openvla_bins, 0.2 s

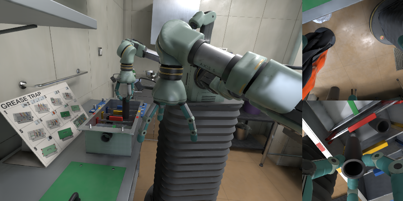R -133 -11 805, -7 94 33, -46 -33 83, 30, tips 0 -21 145, 20 12 146, -20 12 146. L 40 83 438, -6 94 32, -12 -33 94, 142, tips 0 82 147, 71 -41 147, -71 -41 147. Base. Camera 492, 7 -95 -32

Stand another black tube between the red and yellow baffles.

127 153 136 128 128 128 27 128 128 128 128 128 128 128 128 128 128 128 128 128 128 128 255 128 128 128 128 128 128 128 128 128 128 128 128
